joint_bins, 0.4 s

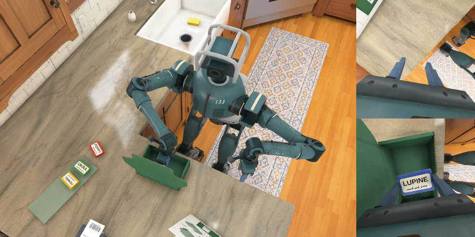R joints 120 12 -112 86 -65 88 -37, 468 -55 112, 4 -19 -98, -98 -22 1, 84. L joints 106 77 -78 128 101 -102 -7, 354 304 142, 21 0 -98, -84 -51 -18, 52. Torso joints 347. Base. Camera 916 343 1402, -45 -30 -84, -53 85 -2

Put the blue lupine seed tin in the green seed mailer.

119 95 132 95 132 131 144 187 128 128 128 128 128 128 128 121 128 128 128 128
